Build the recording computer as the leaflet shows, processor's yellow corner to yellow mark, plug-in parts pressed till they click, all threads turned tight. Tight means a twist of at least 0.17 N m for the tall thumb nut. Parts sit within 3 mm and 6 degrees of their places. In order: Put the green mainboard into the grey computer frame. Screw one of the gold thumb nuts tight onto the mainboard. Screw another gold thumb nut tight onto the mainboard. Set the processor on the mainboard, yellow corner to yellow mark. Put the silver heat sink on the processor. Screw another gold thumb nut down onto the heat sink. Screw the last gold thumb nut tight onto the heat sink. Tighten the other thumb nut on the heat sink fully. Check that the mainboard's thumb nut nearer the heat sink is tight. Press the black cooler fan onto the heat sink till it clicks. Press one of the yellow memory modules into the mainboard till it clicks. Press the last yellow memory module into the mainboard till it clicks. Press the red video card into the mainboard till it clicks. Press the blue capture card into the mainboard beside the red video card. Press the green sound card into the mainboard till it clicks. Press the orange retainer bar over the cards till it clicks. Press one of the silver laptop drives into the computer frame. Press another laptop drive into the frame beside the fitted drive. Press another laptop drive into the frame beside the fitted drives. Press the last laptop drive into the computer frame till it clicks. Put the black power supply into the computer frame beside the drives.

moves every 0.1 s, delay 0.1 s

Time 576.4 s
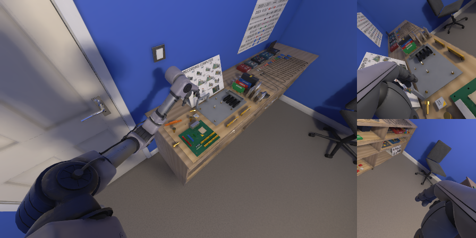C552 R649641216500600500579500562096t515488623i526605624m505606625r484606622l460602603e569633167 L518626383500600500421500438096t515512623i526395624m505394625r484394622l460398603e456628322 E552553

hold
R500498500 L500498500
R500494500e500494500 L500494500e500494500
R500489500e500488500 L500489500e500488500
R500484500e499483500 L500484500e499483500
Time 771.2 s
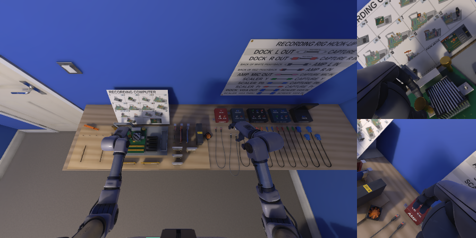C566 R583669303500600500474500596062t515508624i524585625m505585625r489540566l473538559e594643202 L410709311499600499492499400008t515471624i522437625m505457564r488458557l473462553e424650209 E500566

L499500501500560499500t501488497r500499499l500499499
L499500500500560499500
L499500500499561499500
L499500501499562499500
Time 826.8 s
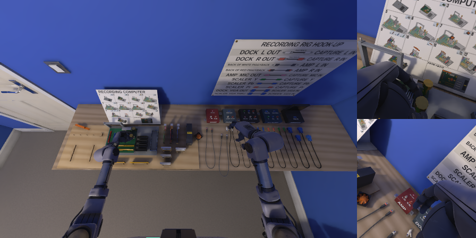C565 R582669305500600500474500597062t515508624i524585625m505585625r489540566l473538559e593643204 L411711313563572529553487416013t515473624i522435626m505455563r488457556l472460551e411646203 E500566

Lm500502507r500503507l501502506
L500499500499501503500m500500506r500501505l500501505
L501497501496502512500m500499504r500500504
L503496502492503520500m500499503l500500502
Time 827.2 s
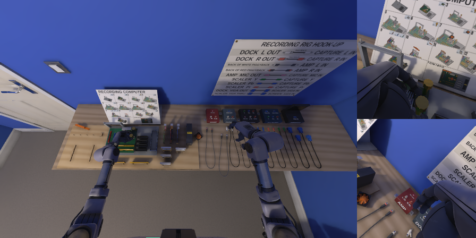C565 R582669305500600500474500597062t515508624i524585625m505585625r489540566l473538559e593643204 L411711313561575527553488416019t515477624i523430626m505457572r489460564l473462558e411646203 E500566

L504496502490502524500r500500502
L504496502490502525500m500500501
L504497502490501525500
L504498503490501525500
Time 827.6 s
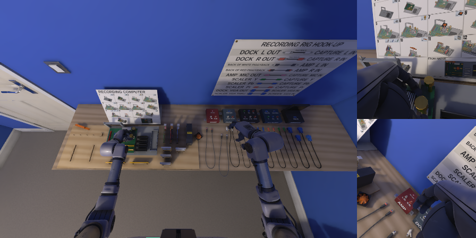C565 R582669305500600500474500597062t515508624i524585625m505585625r489540566l473538559e593643204 L411710313537592516553493415019t515477624i523430626m505457574r489460566l473462559e421650205 E500566

L505498503490501525500
L504498502491501522500t501499500i500502500
L503499501494500513500t500496500i499505500
hold
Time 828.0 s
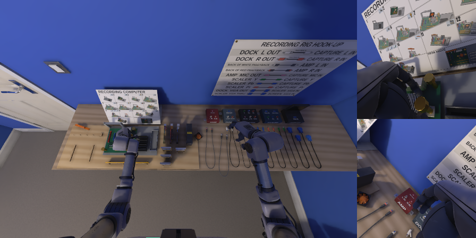C565 R582669305500600500474500597062t515508624i524585625m505585625r489540566l473538559e593643204 L412709313502600501553500415018t515477624i522431626m505457574r489460566l473462559e435652212 E500566

Li500505500
L500500500500507501500t500497501i499505500
L500500501500527500500i499505500
L499500501500545500500t500496500i500500499
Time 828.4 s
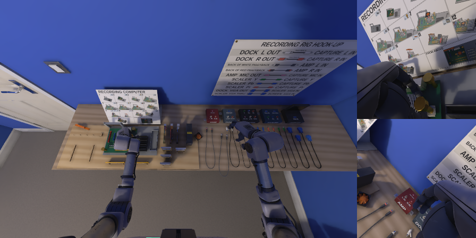C565 R582669305500600500474500597062t515508624i524585625m505585625r489540566l473538559e593643204 L412709314500600500546500411012t515473624i522436626m505457574r489460566l473462559e437652212 E500566

L499500501500554500500t500499499i500503499
L501500501500555499500t500494498i499509497m500500499r500500499
L501499502500555499500t501489497i499515496m500500497r500500497l500500498
L500498501500555499500t502485496i499517495
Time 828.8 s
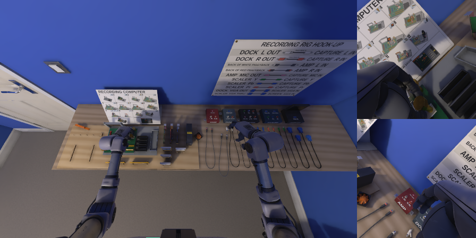C565 R582669305500600500474500597062t515508624i524585625m505585625r489540566l473538559e593643204 L412710314499600500482499402010t515471624i522436626m505457574r489460566l473462559e421649212 E500566

L500499501499556498500m500500497r500500497l500500497
L500499501499556498500m500500497r500500497
L501498501500555499500t502487496m500500497l500500498
L501499500500555499500m500500497r500500497l500500498
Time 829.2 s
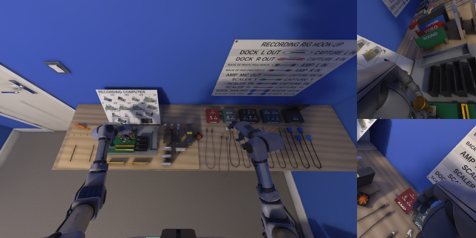C565 R582669305500600500474500597062t515508624i524585625m505585625r489540566l473538559e593643204 L412710315499600500416499445008t515470624i522437626m505457570r489460562l473462556e410643228 E500566

L500499500499556500500
L500498500499549500500t501492498i499511497
L500498500499529500500t501498500i500503499m500500501r500500501l500500501
L499498500499505500500t500501500i500499500r500500502
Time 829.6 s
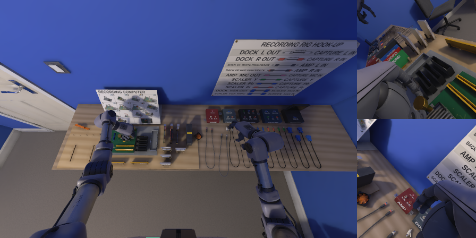C565 R582669305500600500474500597062t515508624i524585625m505585625r489540566l473538559e593643204 L413710315500600501403500523009t514470624i522436626m505457567r489460559l473462554e416635252 E500566

L498499500499475501500
L498500500499454501500t500501500
L498500498500445500500t500502500i500500499
L499500499501444499500t500504500i500498499
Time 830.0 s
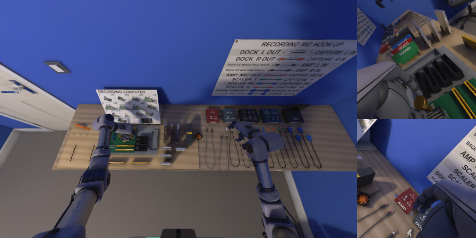C565 R582669305500600500474500597062t515508624i524585625m505585625r489540566l473538559e593643204 L412709315499600500400499492011t514471624i522433627m505457568r489460561l473462556e413638244 E500566

L499500499501443499500i500497499
L499500499501443499500t500502500
L500500498501444500500m500500503r500500502l500500502
L501500498501444500500t501501500m500500504r500500503l500500503
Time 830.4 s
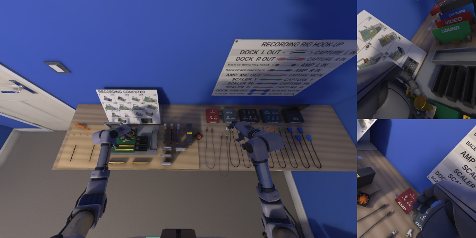C565 R582669305500600500474500597062t515508624i524585625m505585625r489540566l473538559e593643204 L411709314500600499445499417016t514474624i522431625m505457568r489460561l473462556e411645221 E500566

L501500499502444501500i500501500m500500504r500500504
L501500499501444501500m500500503l500500502
L502499499501444501500m500500502r500500502
L502500499501443501500
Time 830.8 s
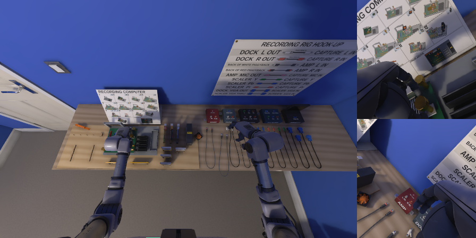C565 R582669305500600500474500597062t515508624i524585625m505585625r489540566l473538559e593643204 L411709314501600499522499402016t515475624i522431625m505457573r489460565l473462559e427651211 E500566

L502500500500443502500m500500501
L502500500500443502500t500499500i500501500
L502499500500443501500t500496500i500504500
L502499500500451501500
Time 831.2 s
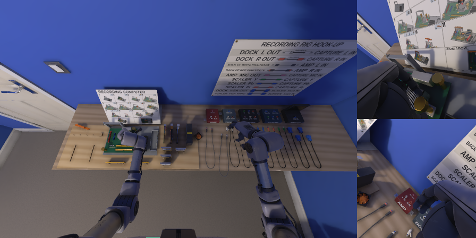C565 R582669305500600500474500597062t515508624i524585625m505585625r489540566l473538559e593643204 L412709313501600500586499449015t515475624i522432625m505457574r489460566l473462559e443652218 E500566

L501499501499470502500i500504500
L500500500499496501500t500497500i500504500
L499500499499525500500t500502500i500504500
L498501500500546500500t501498500i500502499
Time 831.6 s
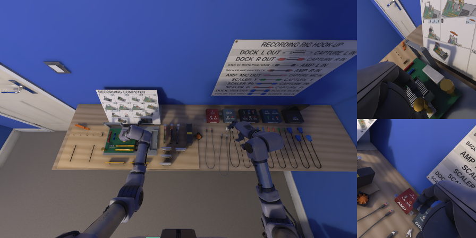C565 R582669305500600500474500597062t515508624i524585625m505585625r489540566l473538559e593643204 L412709313501600500597499475011t515472624i522436626m505457574r489460566l473462559e448650227 E500566

L498501500500555500500t501492498i500507497m500500498r500500498l500500499
L499500500500556500500t501487497i499512496m500500497r500500497l500500497
L500499501501557500500t500487497i499513496m500500497
L500499501501555499500m500500497r500500497l500500498
